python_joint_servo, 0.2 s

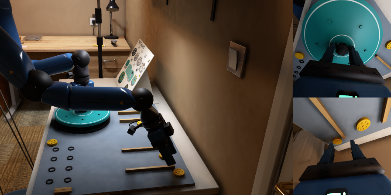R joints 8 31 59 -5 -62 11, 712 -324 847, 46 -15 -88, 31 95 0, 51. L joints -24 3 106 1 -109 -37, 413 64 855, -1 -1 -100, 88 47 -1, 46. Torso joints 708. Base. Camera 474 -1076 1388, 18 90 -39, 98 -18 4
right.servo_j([0.141, 0.540, 1.031, -0.094, -1.079, 0.198])
right.gripper.move(0.051)
left.servo_j([-0.423, 0.048, 1.848, 0.009, -1.902, -0.651])
left.gripper.move(0.046)
torso.move(0.708)
base.move(0.000, 0.000, 0.000)

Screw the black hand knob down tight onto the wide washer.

right.servo_j([0.170, 0.641, 0.822, -0.115, -0.955, 0.241])
left.servo_j([-0.425, 0.050, 1.845, 0.006, -1.904, -0.205])
